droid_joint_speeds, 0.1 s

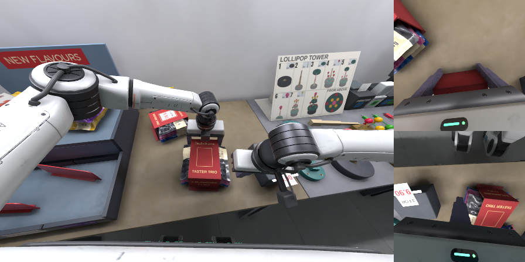R joints 77 49 -88 139 -114 87 -88, 335 -144 840, 21 7 -98, 2 100 7, 0. L joints 92 3 -112 77 -88 67 73, 485 -26 778, 8 0 -100, -2 -100 0, 109. Torso joints 314. Base. Camera 148 1 1280, 65 1 -76, 1 -100 0

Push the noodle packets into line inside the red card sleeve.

[-0.34, -0.08, -0.27, -0.23, -0.54, -0.23, -0.02, 1.00, 0.00, 0.00, 0.00, 0.00, 0.00, 0.00, 0.00, 0.18, 0.000, 0.000, 0.000, 0.00]
